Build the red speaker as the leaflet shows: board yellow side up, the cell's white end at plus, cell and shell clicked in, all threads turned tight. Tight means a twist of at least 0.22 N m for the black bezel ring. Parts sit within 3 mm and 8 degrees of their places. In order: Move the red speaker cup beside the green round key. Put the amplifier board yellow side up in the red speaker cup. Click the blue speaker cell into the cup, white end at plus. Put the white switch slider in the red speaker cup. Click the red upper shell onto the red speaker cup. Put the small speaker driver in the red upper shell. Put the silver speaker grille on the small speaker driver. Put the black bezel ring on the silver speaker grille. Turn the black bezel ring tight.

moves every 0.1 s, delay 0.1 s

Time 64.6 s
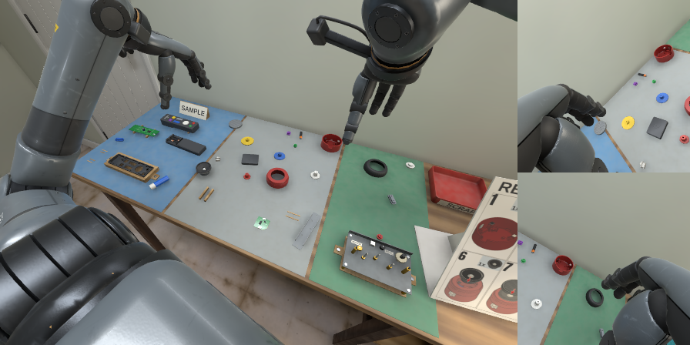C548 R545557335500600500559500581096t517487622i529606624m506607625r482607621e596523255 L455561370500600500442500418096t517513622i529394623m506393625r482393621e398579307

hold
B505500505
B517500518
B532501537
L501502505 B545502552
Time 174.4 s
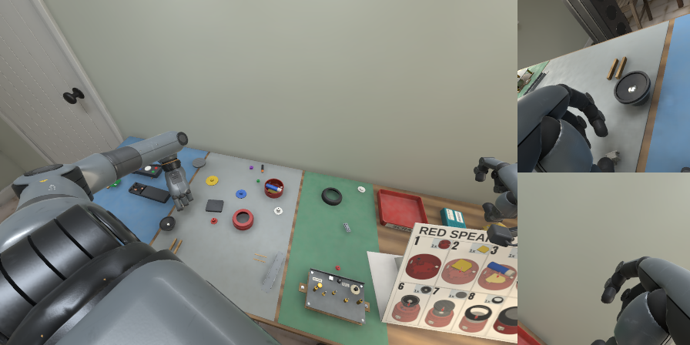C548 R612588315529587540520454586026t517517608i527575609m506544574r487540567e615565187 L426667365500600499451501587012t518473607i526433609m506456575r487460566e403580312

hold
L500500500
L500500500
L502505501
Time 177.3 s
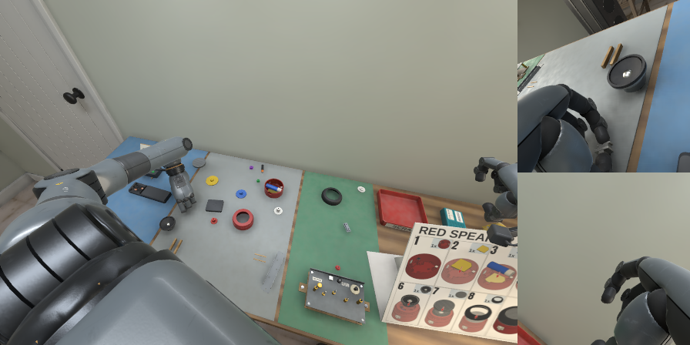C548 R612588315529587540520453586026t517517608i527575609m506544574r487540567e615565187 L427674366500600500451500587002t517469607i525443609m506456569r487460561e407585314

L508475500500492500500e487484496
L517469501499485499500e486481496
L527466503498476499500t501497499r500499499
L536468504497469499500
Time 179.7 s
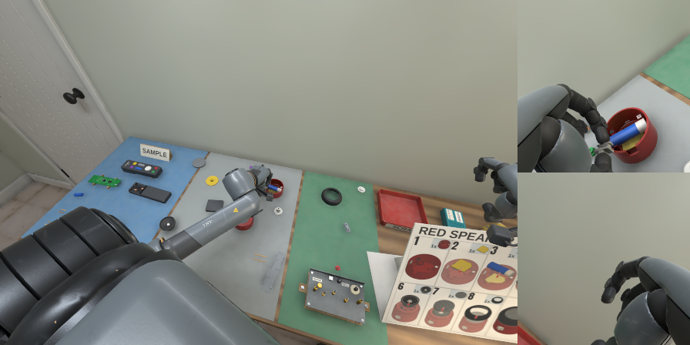C548 R612588315529587540520454586026t517517608i527575609m506544574r487540567e615565187 L503659374511598515469518407002t517468607i525443609m506456566r487458558e426618282

L506509500
L502502500501499500500
L500500500
hold
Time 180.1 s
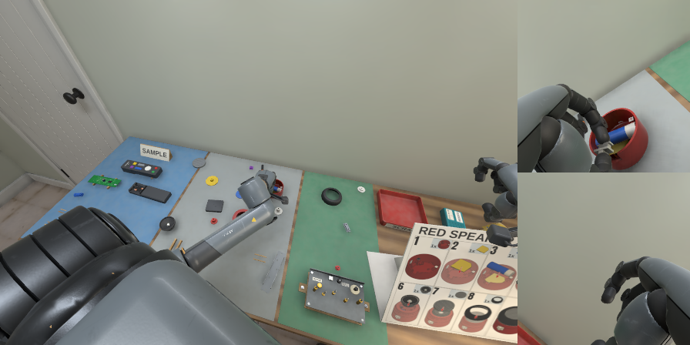C548 R612588315529587540520454586026t517517608i527575609m506544574r487540567e615565187 L507663374509598517481519404002t517468607i525443609m506456566r487458558e434622279

L500501500499499501500
L500503501496497503500
L500505502494496503500e507501511
L500506501494496503500
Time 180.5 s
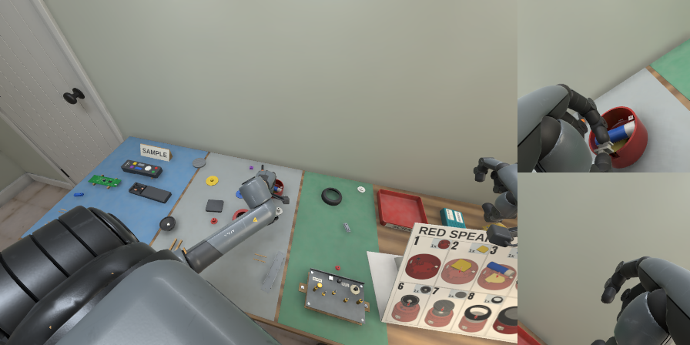C548 R612588315529587540520453586026t517517608i527575609m506544574r487540567e615565187 L507663375507599515482516403002t517468607i525443609m506456566r487458558e436622280

L499505501496497502500
L500504500
L500503500
L500503500
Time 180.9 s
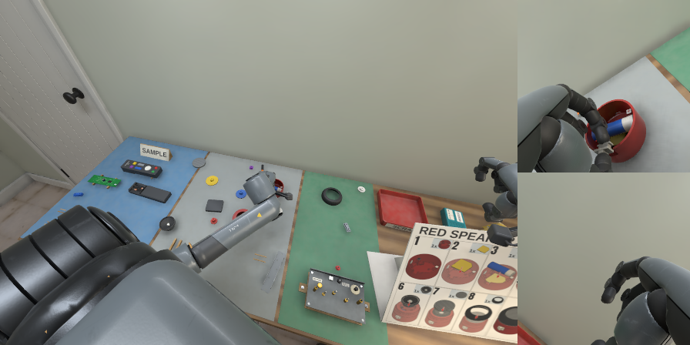C548 R612588315529587540520454586026t517517608i527575609m506544574r487540567e615565187 L507666375504599510486510401002t517468607i525443609m506456566r487458558e438622282

hold
L500501500
hold
hold
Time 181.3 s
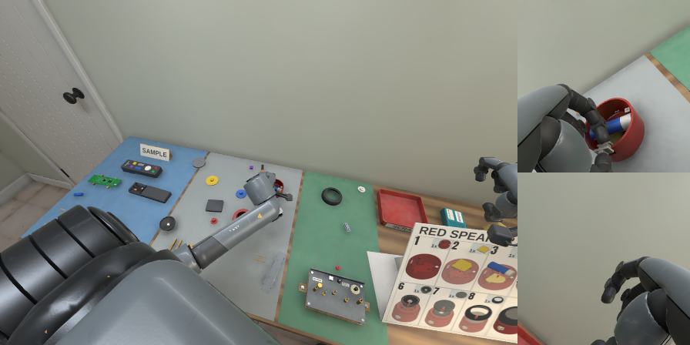C548 R612588315529587540520454586026t517517608i527575609m506544574r487540567e615565187 L507666375504599510486510401002t517468607i525443609m506456566r487458558e438622282

L500502500
L500505500
L500505500
L500504500
L500503500
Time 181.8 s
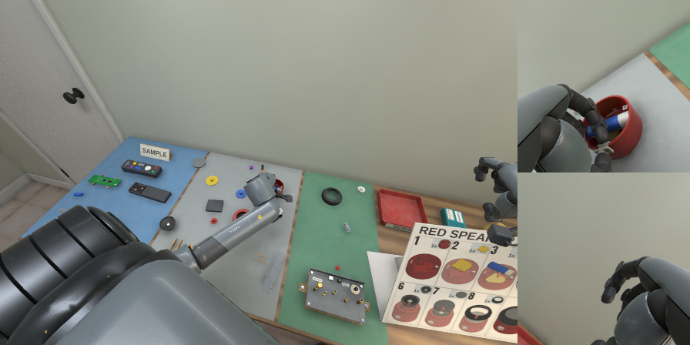C548 R612588315529587540520454586026t517517608i527575609m506544574r487540567e615565187 L507668375504599510486510401002t517468607i525443609m506456566r487458558e438622282

L500502500
L500501500
hold
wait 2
L500500501t502498500
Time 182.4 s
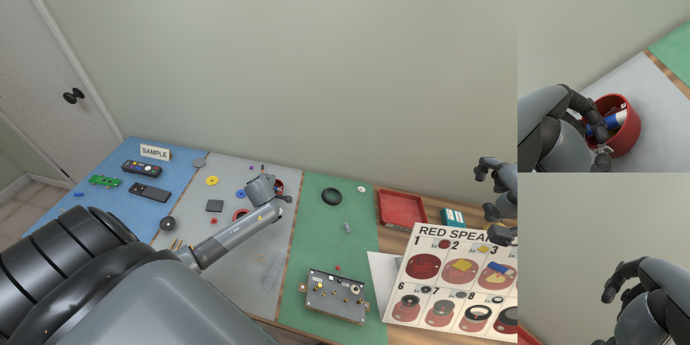C548 R612588315529587540520454586026t517517608i527575609m506544574r487540567e615565187 L507669375504599510486510402002t517468607i525443609m506456566r487458558e438622282

Lt501499500i500501500
L500501501t500501500i500499500
Lt499501500i500498500
Lt499502500i500498500
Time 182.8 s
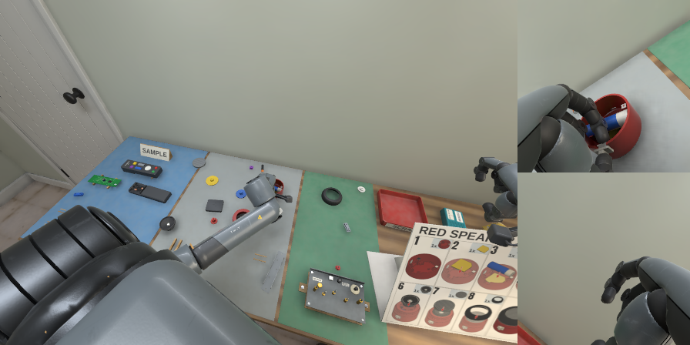C548 R612588315529587540520453586026t517517608i527575609m506544574r487540567e615565187 L507669375504599510486510401003t517469607i525442609m506456566r487458558e438622282

Lt500503500i500497500
Lt500503500i500497500
Li500497500
Lt500499500i500497500
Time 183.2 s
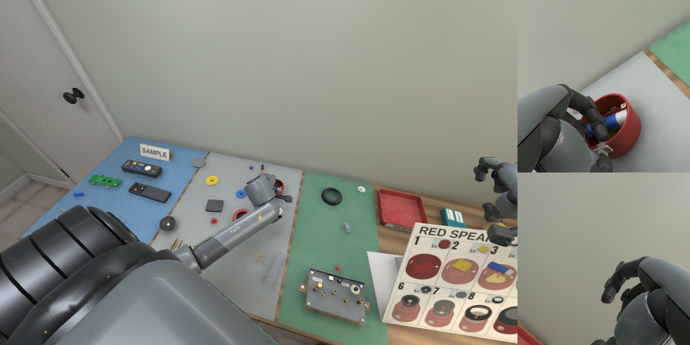C548 R612588315529587540520454586026t517517608i527575609m506544574r487540567e615565187 L507669375504599510486510402008t517472607i525439609m506456566r487458558e438622282

Lt500499500
hold
L500499500
L500498500
L500495500i500499500m500500502r500501502
L500490500m500500505r500501505
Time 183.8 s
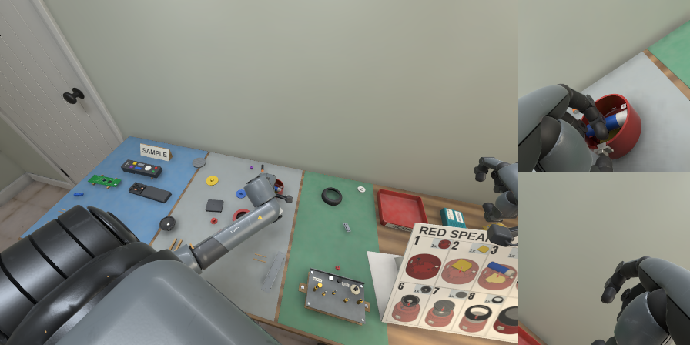C548 R612588315529587540520454586026t517517608i527575609m506544574r487540567e615565187 L507669375504599510486510401008t517471607i525437608m506456566r487458558e438622282

L500485500m500500506r500501505
L500483500m500500506r500501505
L500485500m500500504r500501504
L500489500m500500503
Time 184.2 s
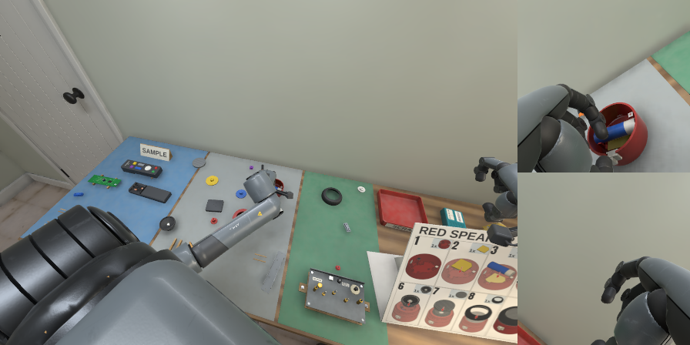C548 R612588315529587540520454586026t517517608i527575609m506544574r487540567e615565187 L507663375504599510486510401008t517471607i525437609m506456572r487459563e438622283

Lr500500502
hold
L500500500
hold
Li500500501
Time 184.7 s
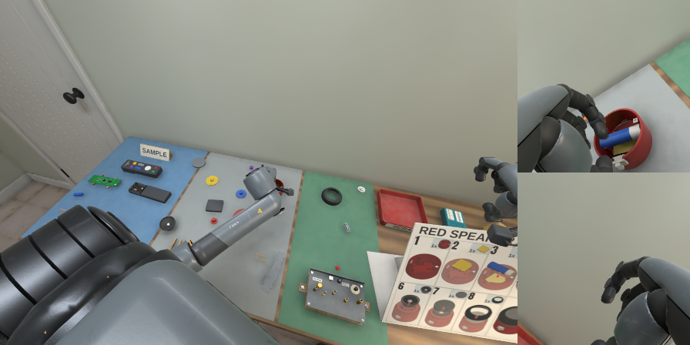C548 R612588315529587540520454586026t517517608i527575609m506544574r487540567e615565187 L507660375504599510486510401008t517471607i525437609m506456574r487460566e438622283

Lt500503504i500495506m500500504
Lt500514513i501482515m500495523
Lt500525516i503467515m500477541
Lt500535511i503467509m500445544
Lt500529503i502475500m500446528
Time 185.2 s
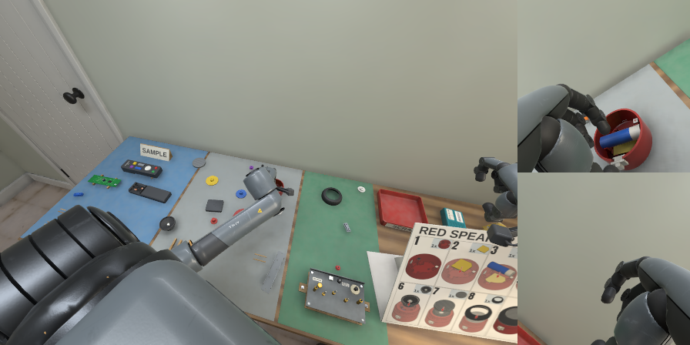C548 R612588315529587540520454586026t517517608i527575609m506544574r487540567e615565187 L507660375504599510486510401031t517483619i527419623m506453597r487460567e438622283

Lm500458510
Lm500481500
Lt500503499
hold
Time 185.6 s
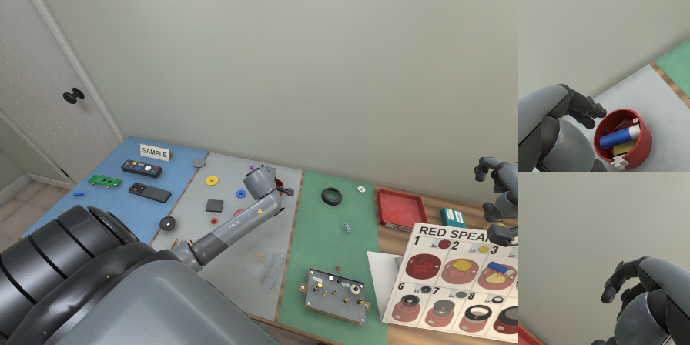C548 R612588315529587540520454586026t517517608i527575609m506544574r487540567e615565187 L507660375504599510486510401096t516512622i529396624m506396625r487460567e438622283

L493493493500507501500t500496501i500502500m500504500
L482480481498519501500
L474475472497528502500e443479496
L471480468498532502500i500497499m500501500
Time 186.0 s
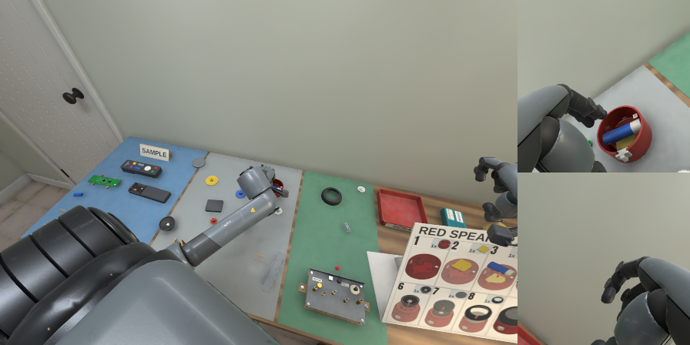C548 R612588315529587540520454586026t517517608i527575609m506544574r487540567e615565187 L503657371504600508474509404095t517510622i528400625m506397624r487460567e430620282

L471490467498534502500
L472500467497534503500
L475509469497533503500i500497499
L478516474497530502500
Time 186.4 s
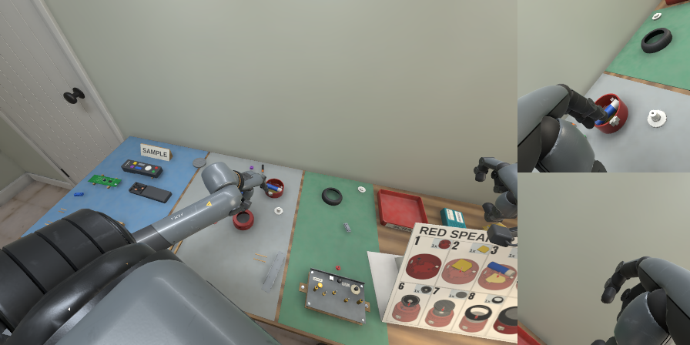C548 R612588315529587540520453586026t517517608i527575609m506544574r487540567e615565187 L491652358503600504431504427093t517508623i528400625m506398625r487460567e406605281

L482519481498523502500
L487518488499516501500
L493513493499509501500
L498506497
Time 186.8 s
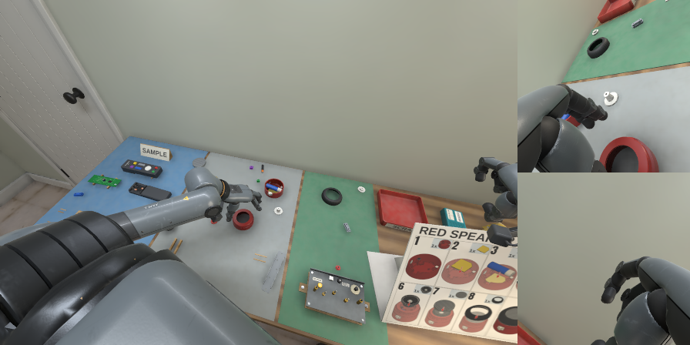C548 R612588315529587540520453586026t517517608i527575609m506544574r487540567e615565187 L484659349500600501410501456093t517508623i528400625m506398625r487460567e394591284

L500501500500501500500
hold
hold
L499506501
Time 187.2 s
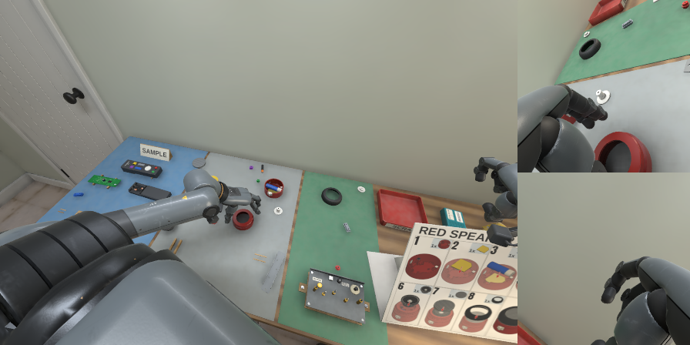C548 R612588315529587540520454586026t517517608i527575609m506544574r487540567e615565187 L483660349500600501409500459093t517508623i528400625m506398625r487460567e394590285

L499513502
L500515502
L500514501
L500511501
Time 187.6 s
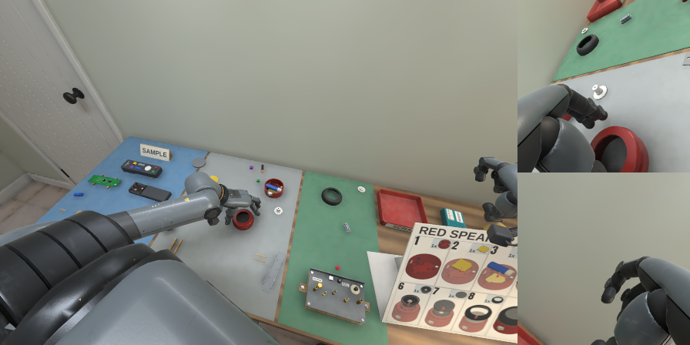C548 R612588315529587540520454586026t517517608i527575609m506544574r487540567e615565187 L483664349500600501409500459093t517508623i528399625m506398625r487460567e395592285

L500508500
hold
L500501500
hold
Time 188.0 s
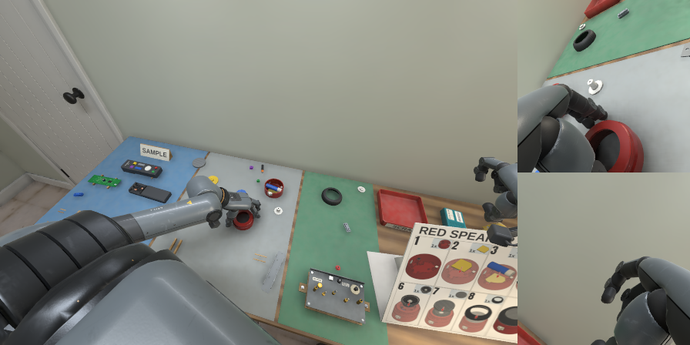C548 R612588315529587540520454586026t517517608i527575609m506544574r487540567e615565187 L483668349500600501409500459093t517508623i529399625m506398625r487460567e396593285

Lt500492501i500503500m500505500
Li500503500
Li500502499m500505500
Lt500496500i500498498m500505500
Lt500497500i500496498m500505500
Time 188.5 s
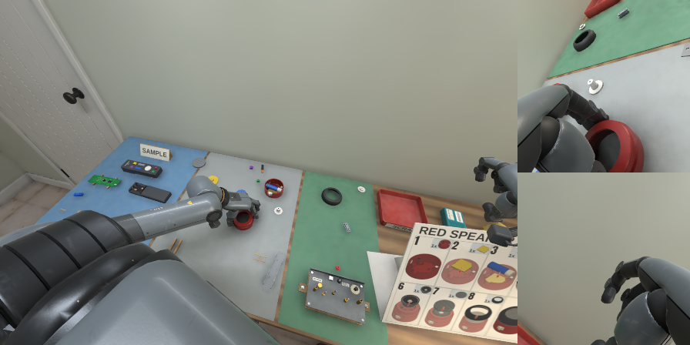C548 R612588315529587540520454586026t517517608i527575609m506544574r487540567e615565187 L483668349500600501409500459080t517501624i528406627m506403625r487460567e396593285

Lt500497500i501495498m500505500
Lt500496500i501491498m500505500
Lm500505500
Lt500496500m500505500
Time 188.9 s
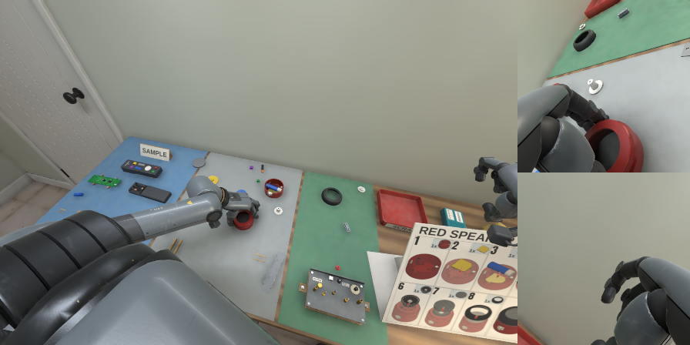C548 R612588315529587540520454586026t517517608i527575609m506544574r487540567e615565187 L483668349500600501409500459075t517498624i528405627m506408624r487460567e396593285

Lt500494500i501500500
Lt501475499i499511503m500512499r500500498
Lt502459493i499520503m500520496r500500497
Lt503455490i499521502m500524495
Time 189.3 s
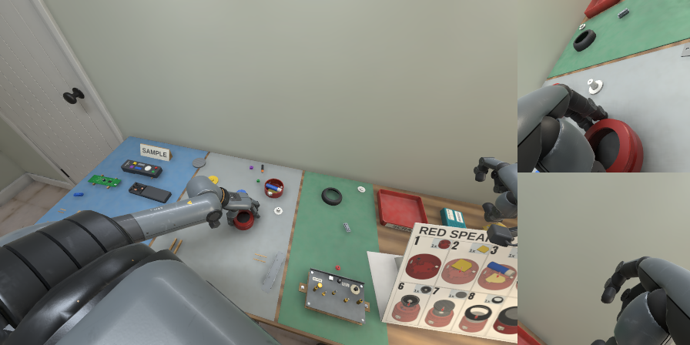C548 R612588315529587540520454586026t517517608i527575609m506544574r487540567e615565187 L483668349500600501409500459072t517494624i528403626m506410625r487460566e396593285

Lt504455490i499518501m500526495r500500497
Lt505454489i499517500r500500497
Lm500524495
Li499514500r500500497
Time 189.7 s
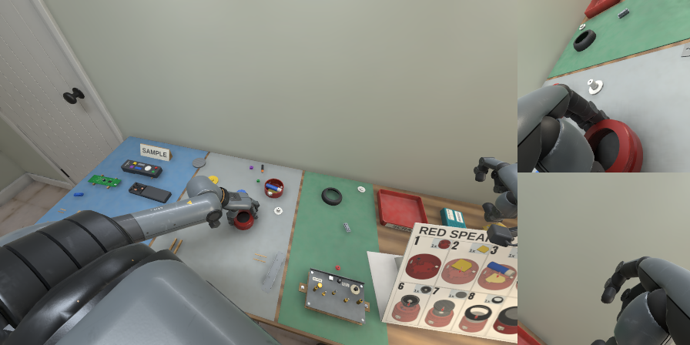C548 R612588315529587540520454586026t517517608i527575609m506544574r487540567e615565187 L483668349500600501409500459067t515494624i528409628m506411624r487460562e396593285

L500497500
L500490500i499516501m500527495r500500497
L502482503
L506475508500501500500
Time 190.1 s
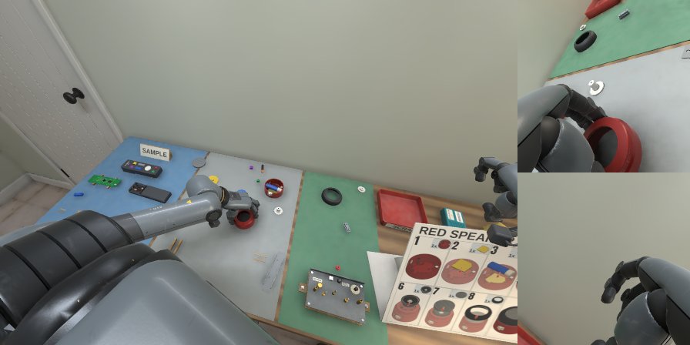C548 R612588315529587540520454586026t517517608i527575609m506544574r487540567e615565187 L483666349500600501409500459067t516492624i528408627m506409624r487460559e396592285

L513471514499503500500i499517501r500499499
L519469522499504500500
L525473530499504500500
L529481535500505500500i499517501r500499499
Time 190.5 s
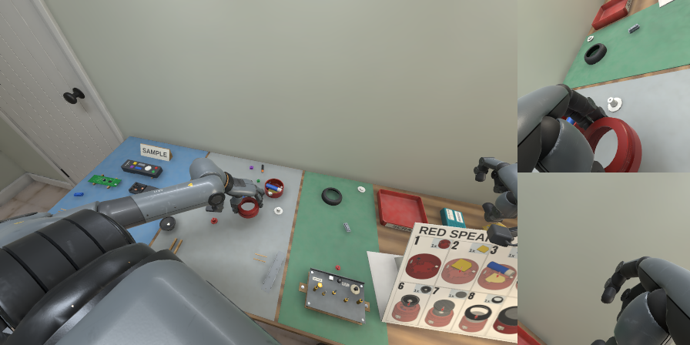C548 R612588315529587540520453586026t517517608i527575609m506544574r487540567e615565187 L488654355500600500407500462067t516492624i528407627m506409624r487459558e397589294

L532489538500506500500
L533496540500507500500
L532503538500506500500
L528510532500505500500
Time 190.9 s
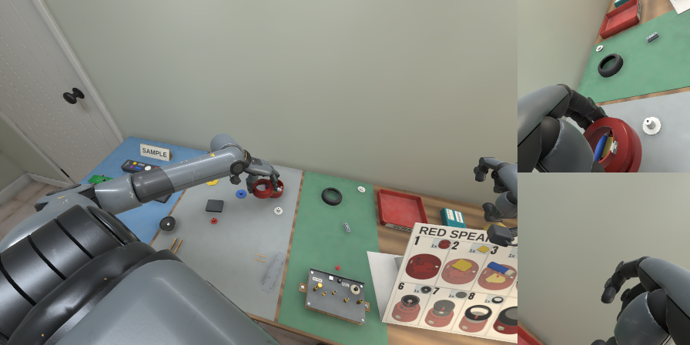C548 R612588315529587540520454586026t517517608i527575609m506544574r487540567e615565187 L502649371500600499404500470067t516492624i528407627m506409624r487458557e409591311

L521514524500504500500
L512514515500503500500
L506510508
L502504502501500499500
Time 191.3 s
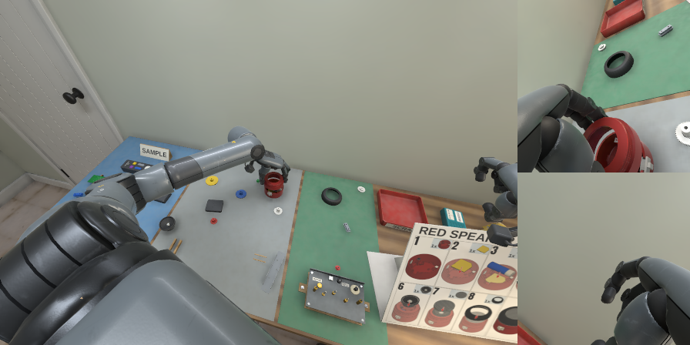C548 R612588315529587540520454586026t517517608i527575609m506544574r487540567e615565187 L511654382499600498403499477067t516492624i528407627m506409624r487458557e423594319

L500500500
hold
hold
L500505500503500501500
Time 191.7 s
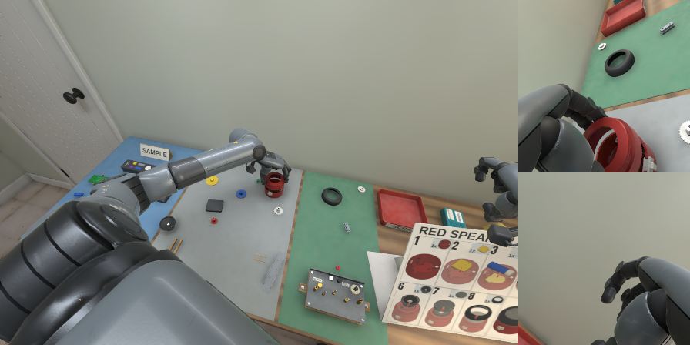C548 R612588315529587540520453586026t517517608i527575609m506544574r487540567e615565187 L512656383500600499403500477067t516492624i528407627m506409624r487458557e424595320

L500509500505500501500
L500510499504500500500
L500508500502500500500t506457490i499517501r500499500
L500508500
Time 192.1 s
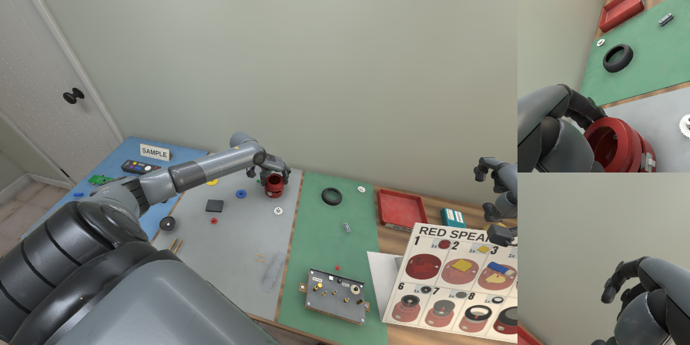C548 R612588315529587540520454586026t517517608i527575609m506544574r487540567e615565187 L511659383499600504403500477067t516492624i528407627m506409624r487458557e424596318

L500508500
L500509500
L499512500
L499516500t503456489i499517501
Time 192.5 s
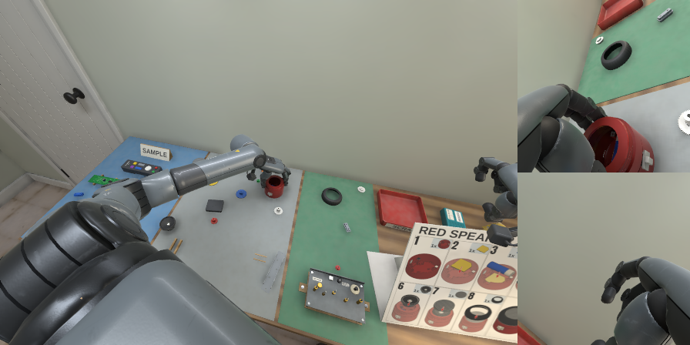C548 R612588315529587540520453586026t517517608i527575609m506544574r487540567e615565187 L512661384499600505403500477067t518492624i528407627m506410624r486457557e425597318

L499519500t502456489i499518501m500525495
L499521499
L498522499
hold
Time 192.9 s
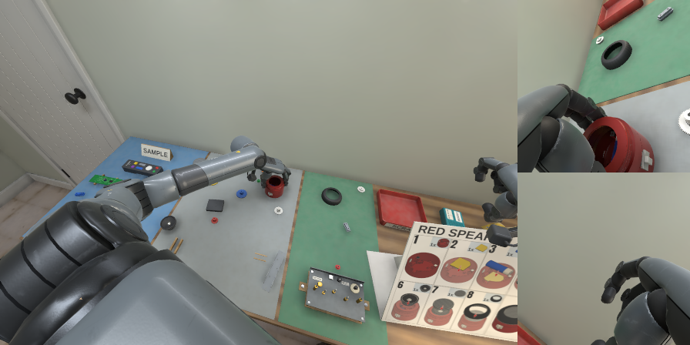C548 R612587316529587541520453586026t517517608i527575609m506544574r487540567e616565189 L512662385500600506403501477067t517493624i528408627m506410624r486457557e426598320

L498518499
L498514499
L498508500
L498503500
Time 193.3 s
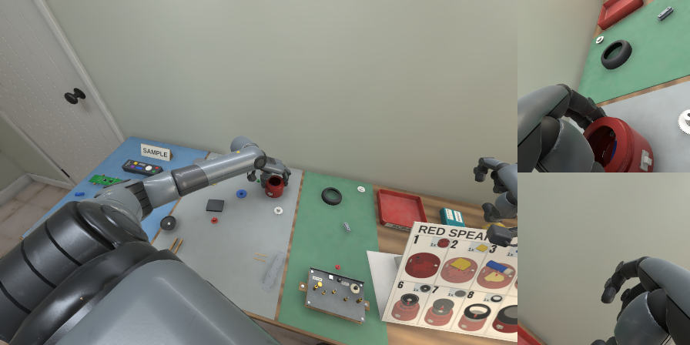C548 R612588316529587541520453586026t517517608i527575609m506544574r487540567e615565188 L512661384500600506403501476067t517493624i528408627m506410624r486457557e425598319

L498499499
L499496499
L499494499
L500493500
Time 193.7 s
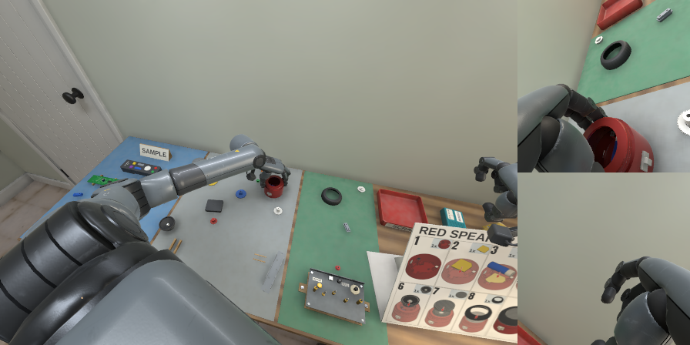C548 R612588315529587540520454586026t517517608i527575609m506544574r487540567e615565187 L511660383499600504403500477067t516492624i528408627m506410624r486457557e424597317

hold
hold
hold
L500502500
